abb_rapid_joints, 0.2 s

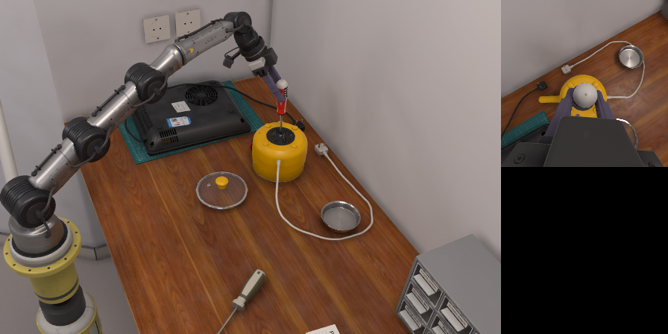R joints -19 62 -4 27 -24 74 58, 698 139 1027, 45 -26 -85, -58 -81 -6, 32. Camera 56 -957 1934, 33 65 -69, 90 -42 3
MoveAbsJ [-18.9,62.2,-4.0,27.4,-24.3,73.8,57.9], vmax, fine, tool0;
g_MoveTo 32.5;

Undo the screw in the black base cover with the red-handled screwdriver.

MoveAbsJ [-18.9,61.8,-3.8,28.0,-24.4,73.4,58.1], vmax, fine, tool0;
g_MoveTo 0.0;
